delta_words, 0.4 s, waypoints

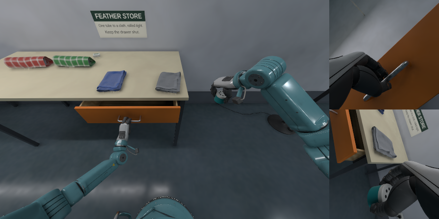R 263 356 393, 26 95 16, -53 1 85, 44, tips 15 13 124, 22 71 125, 4 74 125. L -224 580 404, -1 42 91, 0 91 -42, 1, tips 15 -42 123, 22 -58 125, 4 -59 125. Base. Head 0 49. Camera 1268, 0 75 66, 100 0 0

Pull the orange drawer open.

R up 1 near 1 tipaway 0 close 15t500518498i499491498m500492498 L right 1 up 3 near 167 tipaway 0 close 1t504473486i498519492m501509495
